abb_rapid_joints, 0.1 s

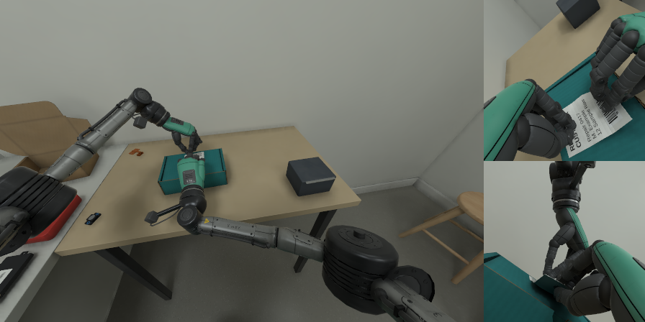R joints 67 -10 -92 72 -44 -64 97, 558 270 93, 82 29 -50, 45 22 87, 0, tips 15 42 123, 22 51 126, 4 53 125, -12 47 121, -27 49 109. L joints 77 45 -46 60 94 -85 -60, 623 300 102, 0 0 -100, -36 93 0, 0, tips 14 -39 123, 21 -48 125, 4 -50 125, -12 -51 122, -28 -90 109. Torso joints 195. Base. Head 10 29. Camera 172 15 452, 76 15 -63, 16 -99 -3
T_ROB_R: MoveAbsJ [66.8,-9.6,-91.5,72.1,-44.0,-63.5,97.2], vmax, fine, tool0;
T_ROB_R: g_MoveTo 0.0;
T_ROB_R: Set_thumb [15.5,41.7,123.4];
T_ROB_R: Set_index [21.5,51.4,125.8];
T_ROB_R: Set_middle [4.2,52.7,124.8];
T_ROB_R: Set_ring [-11.6,46.6,120.5];
T_ROB_R: Set_little [-27.3,49.1,109.3];
T_ROB_L: MoveAbsJ [76.8,44.6,-46.5,60.4,94.2,-85.0,-60.2], vmax, fine, tool0;
T_ROB_L: g_MoveTo 0.0;
T_ROB_L: Set_thumb [13.5,-39.2,123.1];
T_ROB_L: Set_index [21.5,-48.4,124.9];
T_ROB_L: Set_middle [3.7,-49.7,125.1];
T_ROB_L: Set_ring [-12.1,-50.9,121.9];
T_ROB_L: Set_little [-28.0,-90.0,109.0];
Set_torso [195.3];
Set_base [0.0,0.0,0.0];
Set_head [9.7,28.7];

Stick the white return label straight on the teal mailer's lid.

T_ROB_R: MoveAbsJ [66.7,-9.9,-91.4,71.9,-44.0,-63.8,96.9], vmax, fine, tool0;
T_ROB_R: Set_thumb [17.3,57.5,116.9];
T_ROB_R: Set_index [19.3,38.0,120.3];
T_ROB_R: Set_middle [4.5,47.2,122.1];
T_ROB_R: Set_ring [-11.5,44.5,119.6];
T_ROB_R: Set_little [-27.3,49.0,109.3];
T_ROB_L: MoveAbsJ [75.7,43.7,-46.6,60.0,93.7,-83.6,-60.6], vmax, fine, tool0;
T_ROB_L: Set_thumb [13.8,-42.4,121.9];
T_ROB_L: Set_index [21.8,-49.9,124.9];
T_ROB_L: Set_middle [4.5,-48.8,124.7];
T_ROB_L: Set_ring [-12.2,-51.2,121.9];
T_ROB_L: Set_little [-27.8,-89.7,109.0];
Set_base [-0.1,-0.1,0.0];
